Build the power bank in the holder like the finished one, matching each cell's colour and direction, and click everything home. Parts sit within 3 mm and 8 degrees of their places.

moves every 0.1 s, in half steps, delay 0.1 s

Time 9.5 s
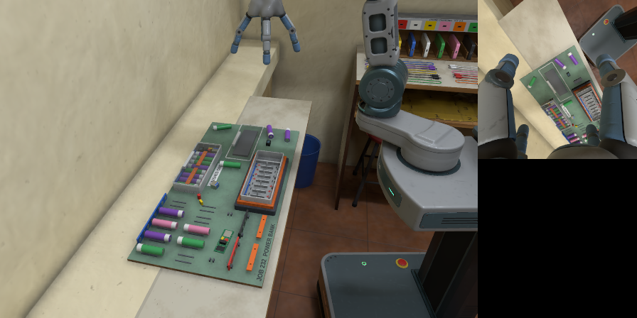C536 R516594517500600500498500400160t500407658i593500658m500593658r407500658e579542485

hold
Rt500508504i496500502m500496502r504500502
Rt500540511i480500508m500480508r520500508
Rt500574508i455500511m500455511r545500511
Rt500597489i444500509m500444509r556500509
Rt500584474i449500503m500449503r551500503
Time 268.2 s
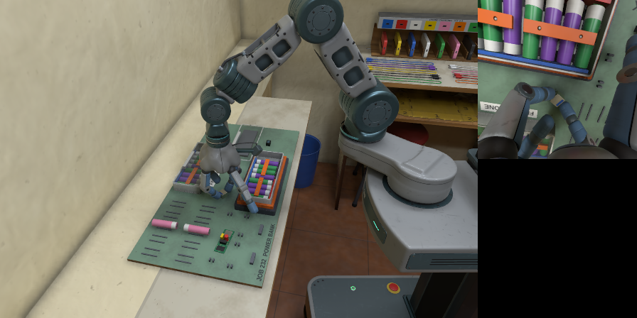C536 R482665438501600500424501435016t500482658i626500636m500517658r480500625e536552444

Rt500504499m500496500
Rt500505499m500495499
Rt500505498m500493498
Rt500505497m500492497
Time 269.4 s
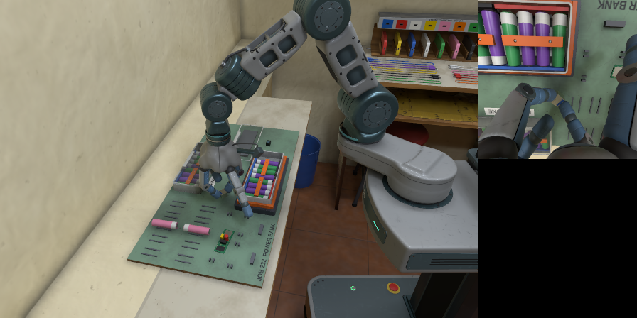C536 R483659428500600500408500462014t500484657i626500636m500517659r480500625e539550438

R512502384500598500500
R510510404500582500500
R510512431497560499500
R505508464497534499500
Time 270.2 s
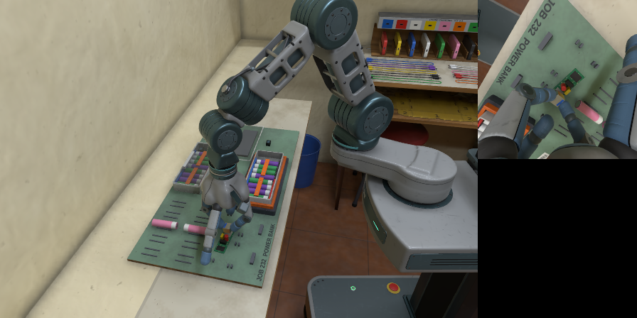C536 R486661403500600500406500535014t500484657i626500636m500517659r480500625e536549426

R500508500502502504500
R500516500502504508500
R502516499502504508500
R503510501503502505500
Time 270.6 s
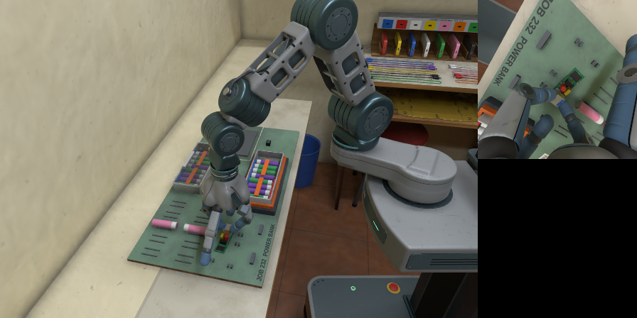C536 R486663403497600501407497536014t500484657i626500636m500517659r480500625e537549425

hold
hold
hold
Rt500496500m500504500
Rt500494500m500506500
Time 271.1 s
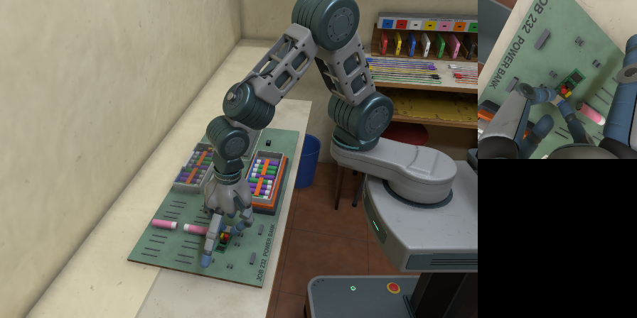C536 R486664403495600502407495537014t500484657i626500636m500517659r480500625e537549425

Rt500493500m500507500
Rt500497500m500504500
Rt500501500m500499499
Rt500502501
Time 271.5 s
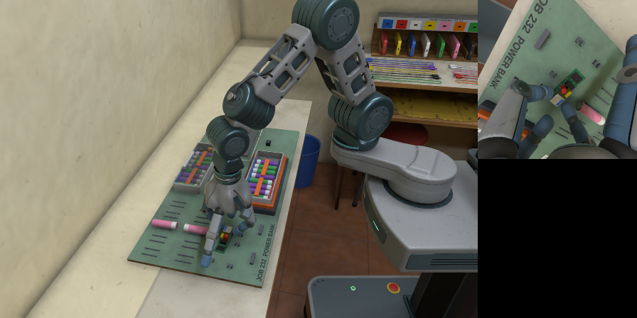C536 R486664403495600502407495537026t500478657i626500636m500523658r480500625e537549425

Rt500502501m500497499
hold
hold
R503480505500504500500
R507460519500510500500
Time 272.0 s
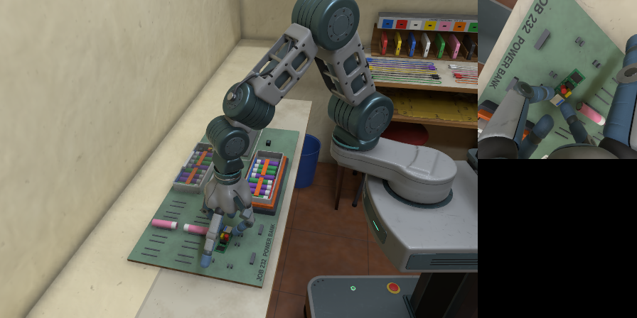C536 R486663403496600502407495537021t500480658i626500636m500520658r480500625e538549425

R517456550500522500500
R526464578499532498500
R532474600499540498500
R535480607499546498500
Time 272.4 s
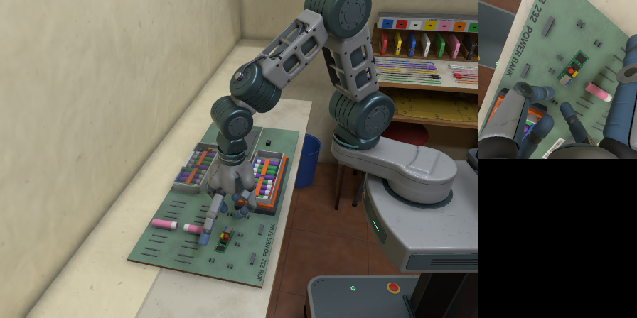C536 R490655415496600502416495553021t500480658i626500636m500520658r480500625e547544435

R538486608499548498500
R536490609499546498500
R536494609499546498500
R536496609499546498500e536498547
